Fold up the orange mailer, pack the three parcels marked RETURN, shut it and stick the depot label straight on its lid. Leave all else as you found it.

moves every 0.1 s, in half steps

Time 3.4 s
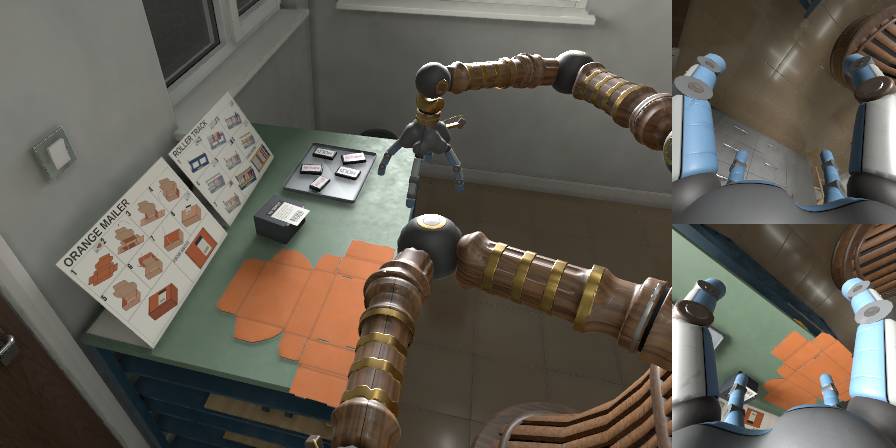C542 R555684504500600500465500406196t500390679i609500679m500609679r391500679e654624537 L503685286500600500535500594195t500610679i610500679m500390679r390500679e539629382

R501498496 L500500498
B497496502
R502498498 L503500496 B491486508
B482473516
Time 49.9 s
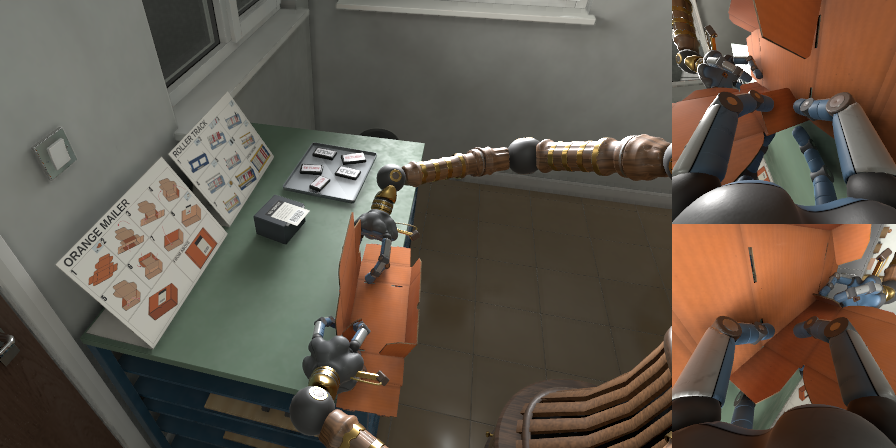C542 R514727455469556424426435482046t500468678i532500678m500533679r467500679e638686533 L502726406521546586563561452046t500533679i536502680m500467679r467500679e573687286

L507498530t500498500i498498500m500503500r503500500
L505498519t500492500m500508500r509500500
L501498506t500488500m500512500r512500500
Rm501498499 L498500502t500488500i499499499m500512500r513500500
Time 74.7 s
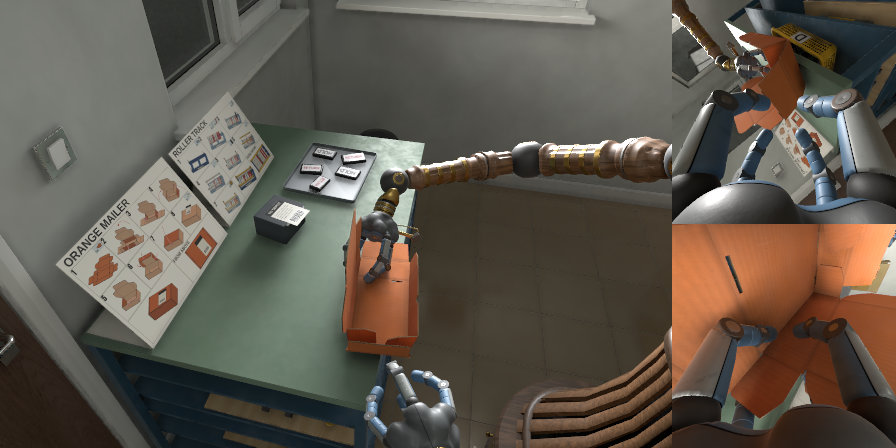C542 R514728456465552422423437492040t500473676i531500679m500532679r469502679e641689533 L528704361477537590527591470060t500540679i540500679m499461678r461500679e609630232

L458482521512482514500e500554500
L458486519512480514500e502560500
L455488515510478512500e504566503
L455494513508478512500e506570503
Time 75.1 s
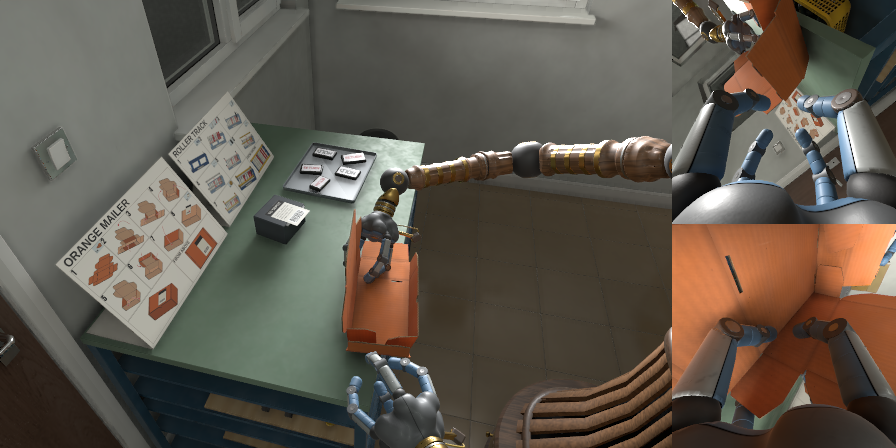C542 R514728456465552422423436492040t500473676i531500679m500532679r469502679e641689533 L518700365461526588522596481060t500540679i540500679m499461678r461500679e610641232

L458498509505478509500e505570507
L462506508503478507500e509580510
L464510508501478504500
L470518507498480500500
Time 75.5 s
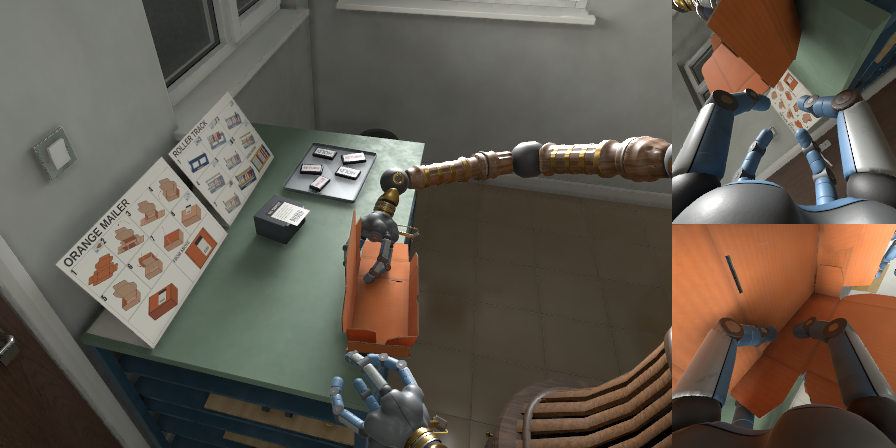C542 R514728456465552422423436492040t500473677i531500679m500532679r468502679e641689532 L508701367447522582519597487060t500540679i540500679m499461678r461500679e611657234

L479524507494482497500e511578518
L489530504493484495500e519586519
L496540501489486492500e525590522
L503540494489492490500e527580521
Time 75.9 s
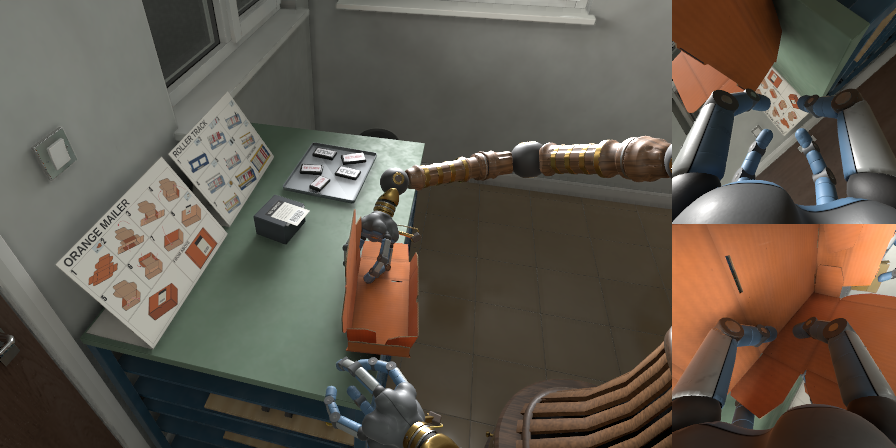C542 R514728456465552422423436492040t500473677i531500679m500532679r468502679e641689532 L504709367438529573526595483060t500540679i540500679m499461678r461500679e615673237

L510536488490496488500e532570517
L519536483488498488500e538566517
L526530480488502488500e540560517
L534526481490506486500e540556517
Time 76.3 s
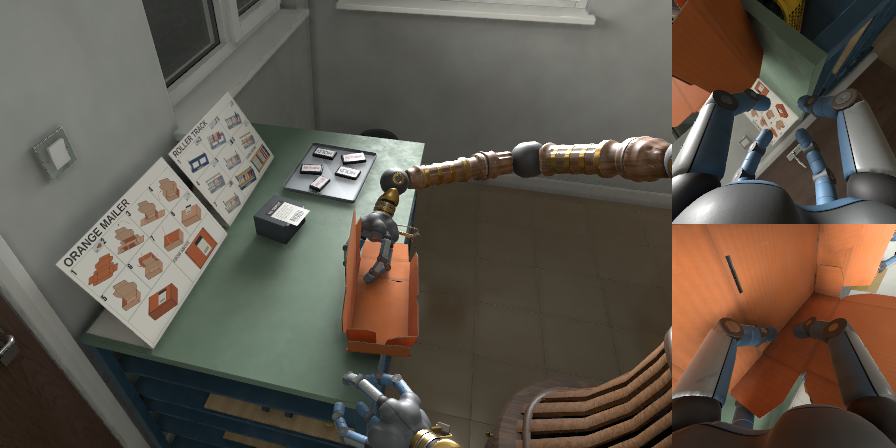C542 R514728456465552422423436492040t500473677i531500679m500532679r469502679e641689532 L509717363442541570535591476060t500540679i540500679m499461678r461500679e624687241

L539520486492510488500e537550518
L544512491493514491500e535546520
L547506496497518491500e531542519
L547500500499520494500e527540521
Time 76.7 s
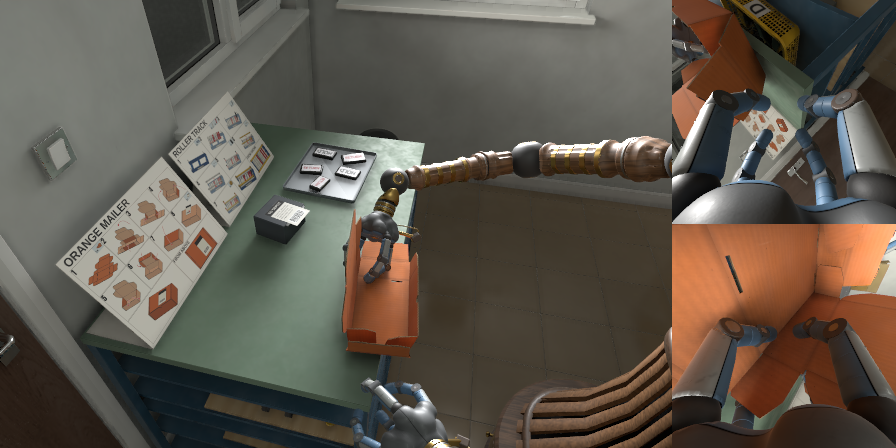C542 R514728456465552422423436492040t500473677i531500679m500532679r468502679e641689532 L518720361452547574538587469060t500540679i540500679m499461678r461500679e633698244

L546496502501520496500e525536520
L544490503502520498500e523532520
L542488505504518501500e517526517
L536486504504518501500e514522514
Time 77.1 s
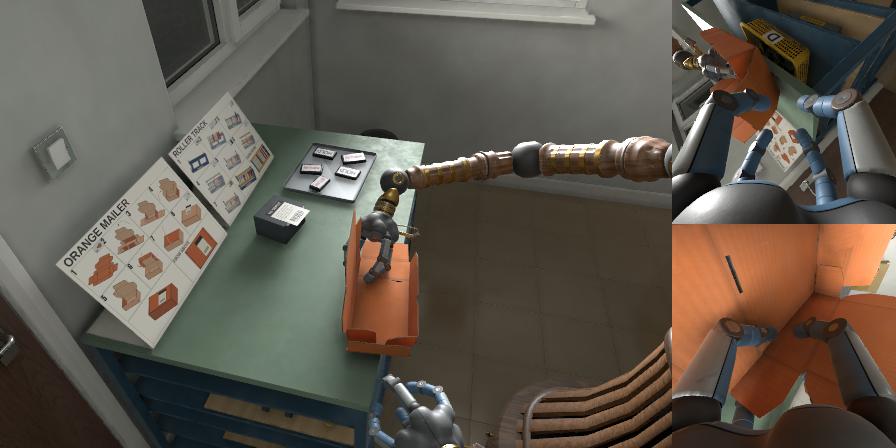C542 R514728456465552422423436492040t500473677i531500679m500532679r469502679e641689532 L529718362465546582533588465060t500540679i540500679m499461678r461500679e639705249

L532486503504516503500e511520516
L526488502504514503500e510516514
L522490504504510501500e504512511
L516492501502506500500e501508506
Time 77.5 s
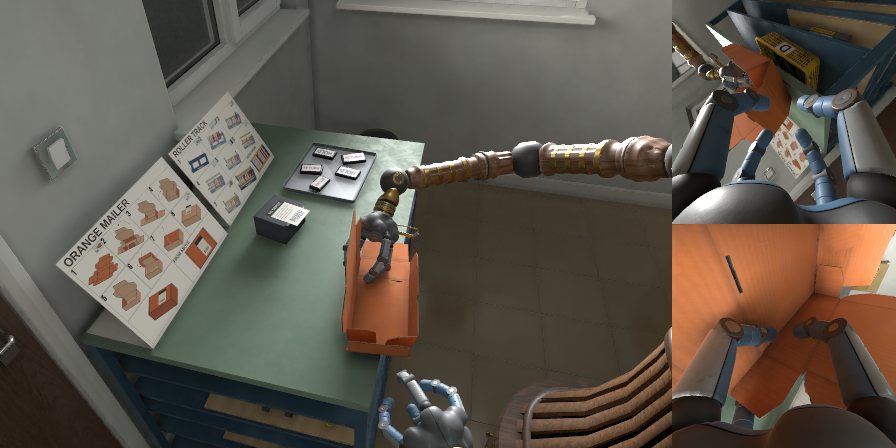C542 R514728456465552422423436492040t500473677i531500679m500532679r469502679e641689532 L534715363472543586529589465060t500540679i540500679m499461678r461500679e642709252

L508494499502504500500
L504496501
hold
hold
hold
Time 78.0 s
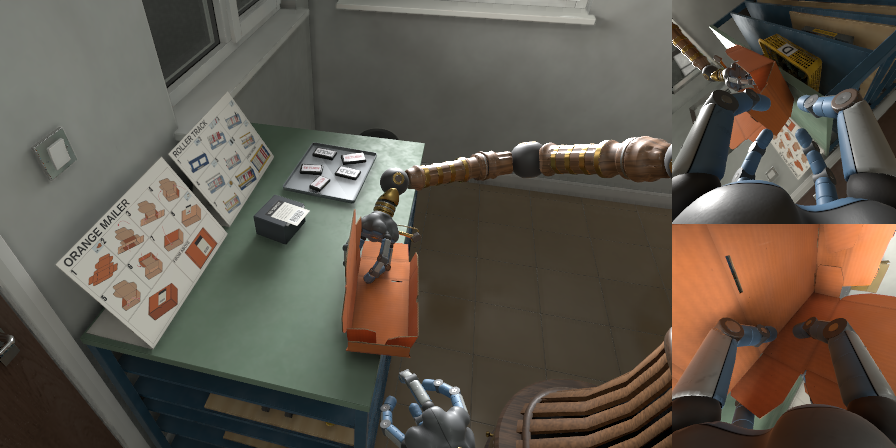C542 R514728456465552422423436492040t500473677i531500679m500532679r469502679e641689532 L535715362473542586528589465060t500540679i540500679m499461678r461500679e643710252

L505516533500498502500
L509532564498496502500
L512530575498494500500
L511522569500494500500
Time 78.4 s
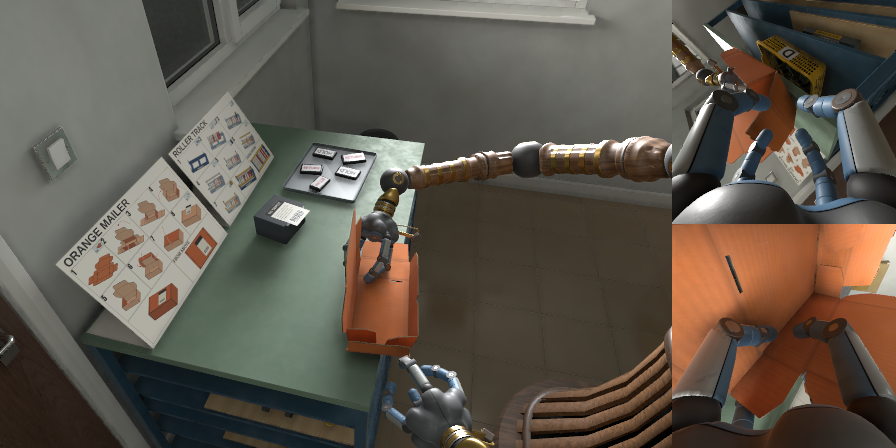C542 R514728456465552422423436492040t500473677i531500679m500532679r469502679e641689532 L537721375470543585529589466060t500540679i540500679m499461678r461500679e641714257

L512512561500496500500
L511504555500496500500
L508500548500494502500
L508500546500494500500m501499501
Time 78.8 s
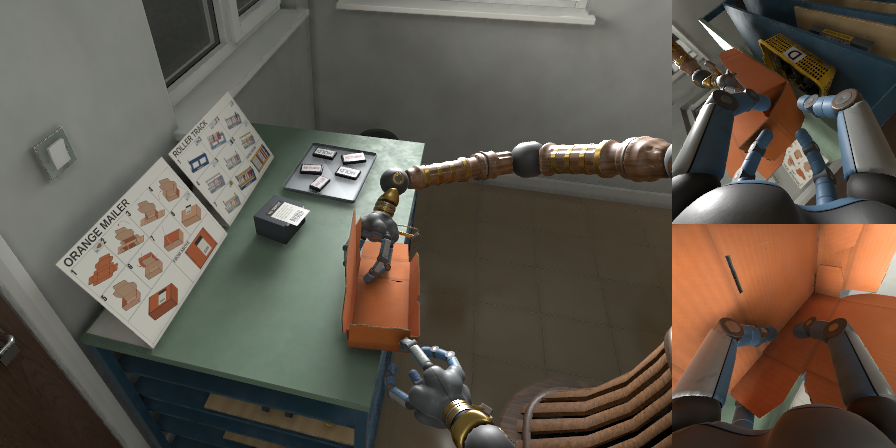C542 R514728456465552422423436492040t500473677i531500679m500532679r469502679e641689532 L538722387467542584530590467059t500540679i540500679m499461678r461500679e640719263

L509500540500492500500
L508500534500492500500
L507498534500492500500
L503498531498494500500
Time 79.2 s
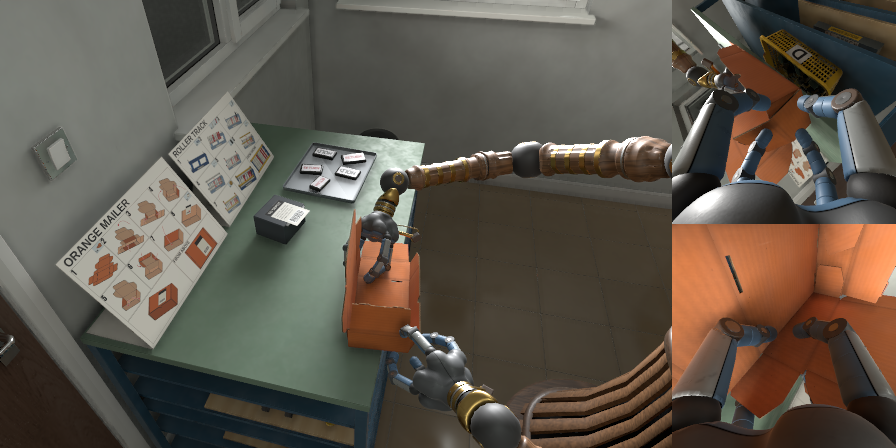C542 R514728456465552422423436492040t500473677i531500679m500532679r469502679e641689532 L540722395462542582532589469060t500540679i540501678m500460679r461500679e640724269

L492500521
L480500511500500500500
L475500506
L475502506500502500500
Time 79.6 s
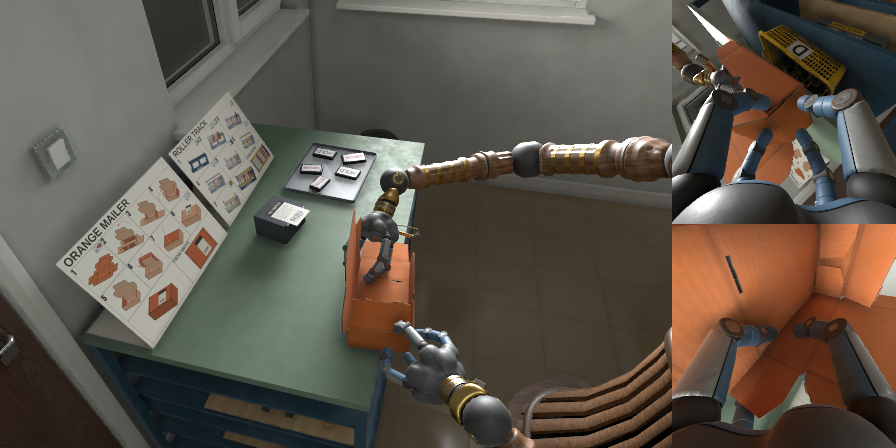C542 R514728456465552422423436492040t500473676i531500679m500532679r469502679e641689532 L536721397462542582532589469059t500540679i541501679m500461679r461500679e636725272

R505512497497502504500 L479502503500504500500
R505512497497506504500 L482502499500506500500i499499501
R505512497497508504500 L484502499498506500500m500499500
R505512497497510504500 L484502497498506502500i498499500
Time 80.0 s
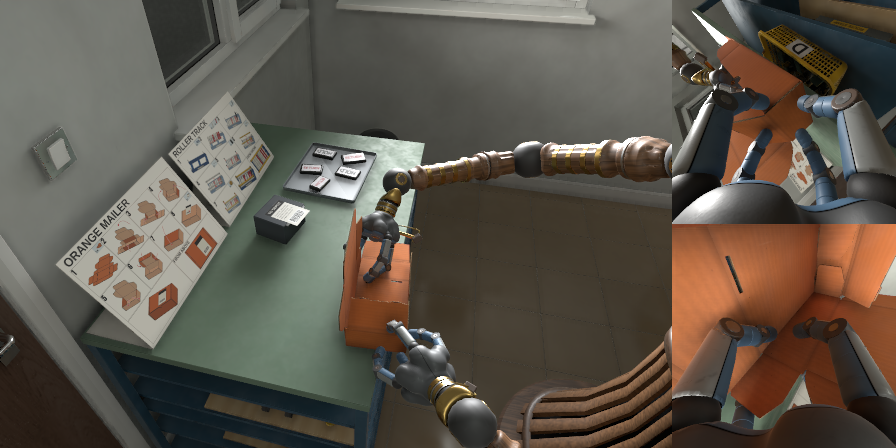C542 R514728456462552424423436495040t500473677i531500679m500532679r468502679e642689533 L532722397466543584530589467060t500540679i542500680m500460679r461500679e630722271

R505512497498510502500 L486500498500506500500
R505512495497510504500 L484500497500504500500i497499499
R505512495495510503500 L484500497500506500500i496499499
R505512495496508501500 L484500497500506500500
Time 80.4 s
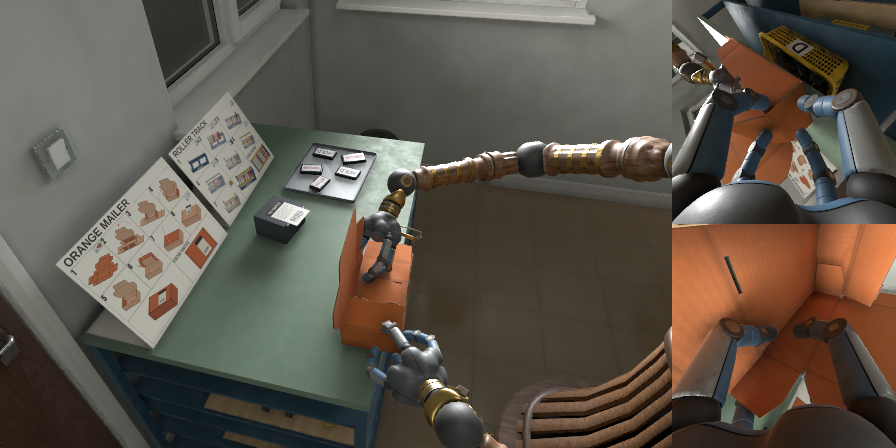C542 R514728457457552426423436500040t500473677i531500679m500532679r468502679e645690534 L529722396470542586529589466060t500540679i541500679m500460679r461500679e626720270

R505512495497506504500 L484500497498506502500
R505512495497504504500 L486500498498504502500
L490500498500502500500i496500499
Li495500499
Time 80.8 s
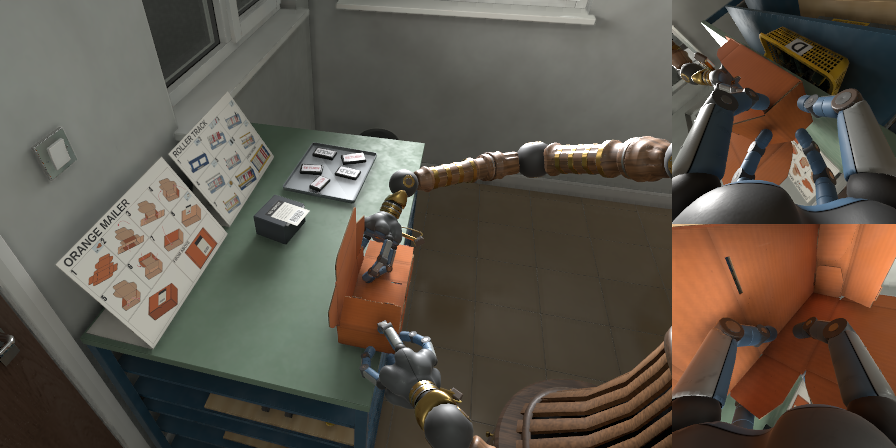C542 R514728457456552427423436502040t500473677i531500679m499532679r468502679e646690534 L527722396473542586528589465060t500540679i542500680m500460679r461500679e622718269

hold
Li494499498
L500500500500500502500
L506500501501504508500
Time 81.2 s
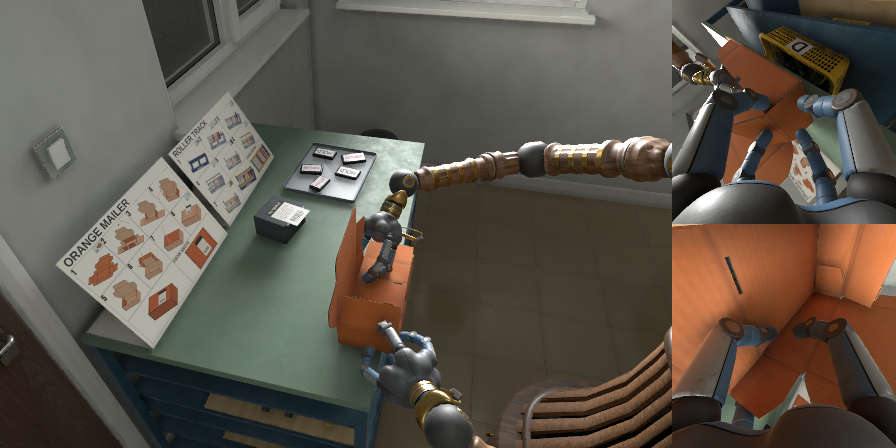C542 R514728457456552427423436502040t500473677i531500679m499532679r468502679e646690534 L527722396473542587527590465060t500540679i541500679m500460679r461500679e622718269

R505512493499500506500 L510500504502510514500
R505512493499500508500 L507500509502518514500
R505512493499500508500 L500504514505526507500i497501499m503500501
L496508513505528493500i500501500
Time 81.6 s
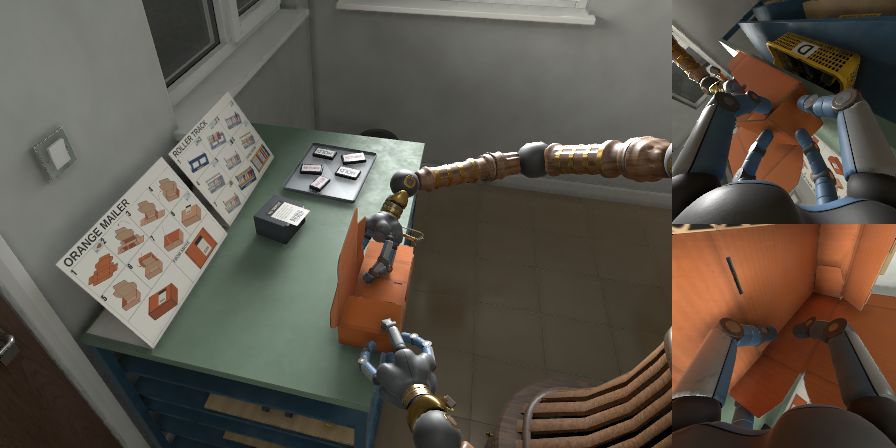C542 R514728457455552427424435501040t500473677i531500679m499532679r467501679e647691534 L528722398481538591515592464060t500540679i536499678m498460679r461500679e620717269

L496508511505526481500i502501501m504500501e436472509
L496510510504524476500i503501501
L497514506500522476500i503501501m503501500
L501518506497518479500i502501501
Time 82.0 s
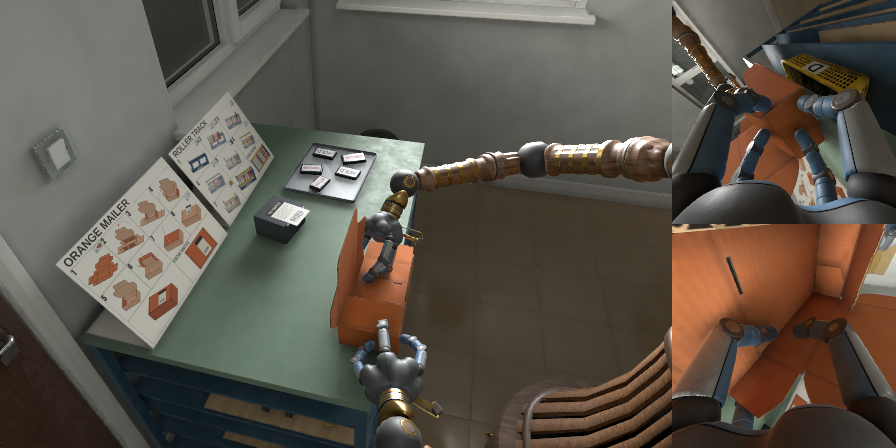C542 R514728457455552427424435501040t500473677i531500679m499532679r467501679e647691535 L527724398505536593524590464064t500540679i539500679m503456680r461499678e608712271

L503520507497512483500i501500500m499504499
L505514509498508489500m497507498r499501501
Lm496509497
Lm495511497r498501501
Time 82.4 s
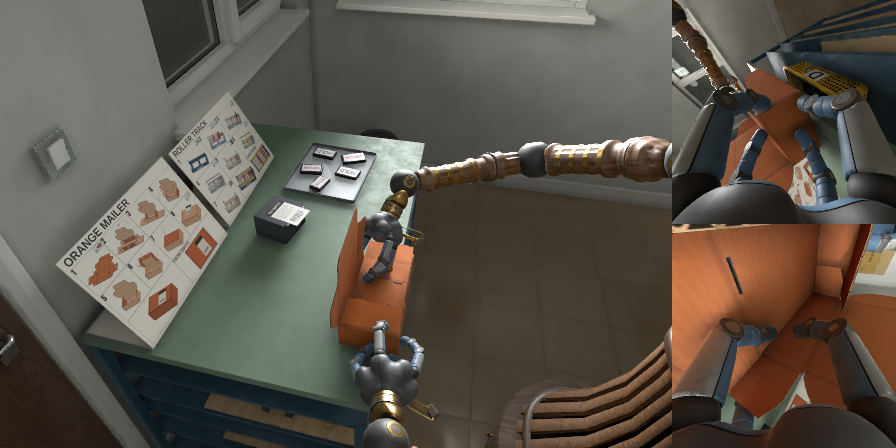C542 R514728457455552427424435501040t500473677i531500679m499532679r467501679e647691534 L527725398510536593527589463067t500540679i540500679m505454681r461501678e604710273

Lm495512496r498500501
Lm494513496
Lm493514496
R505514495499502508500 L507504507498500502500m492515495r498498502
